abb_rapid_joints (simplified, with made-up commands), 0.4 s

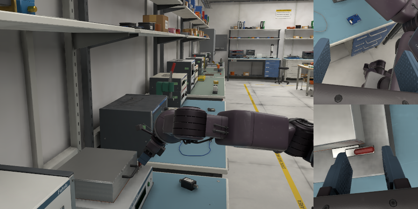R joints 118 43 120 104 120 65 -88, 462 -745 966, 41 -41 -82, -71 -71 0, 45. L joints 105 51 -2 138 -72 85 44, 364 62 1337, 17 -85 -49, -98 -20 3, 94. Torso joints 152. Camera 1079 314 1467, -53 -82 -21, -84 54 0
T_ROB_R: MoveAbsJ [118.3,42.7,119.5,104.4,120.2,64.8,-87.8], v10, fine, tool0;
T_ROB_R: g_MoveTo 44.9;
T_ROB_L: MoveAbsJ [104.7,51.0,-2.5,137.9,-72.0,84.8,43.6], v10, fine, tool0;
T_ROB_L: g_MoveTo 94.0;
Set_torso [151.9];

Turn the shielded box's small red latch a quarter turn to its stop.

T_ROB_R: MoveAbsJ [117.6,43.2,121.4,103.7,121.5,63.8,-88.6], v40, fine, tool0;
T_ROB_L: MoveAbsJ [105.2,51.0,-2.5,137.9,-71.9,84.9,43.8], v10, fine, tool0;
Set_torso [150.9];
